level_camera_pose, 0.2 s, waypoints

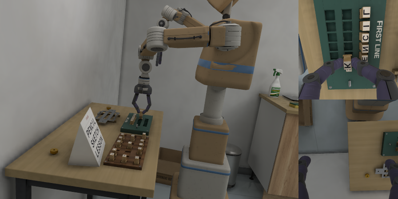R 73 136 1585, 0 100 0, -16 0 -99, 126, tips 0 -74 146, 0 74 147. L -3 371 1290, 1 100 -1, -100 1 8, 9, tips 0 12 147, 0 -14 147. Base. Camera 443, 2 23 97, 99 -11 0
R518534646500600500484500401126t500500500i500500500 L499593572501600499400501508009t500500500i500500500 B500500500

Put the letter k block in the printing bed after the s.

L499597574500600500400500508000t500496499i500506497
